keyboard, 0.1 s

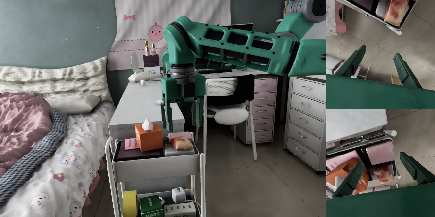R 40 290 792, 0 100 0, 100 0 7, 100. L 47 228 597, 0 100 0, 97 0 25, 76. Base. Camera 1033, -2 28 96, 100 7 0

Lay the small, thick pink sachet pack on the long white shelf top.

R> d1 f4
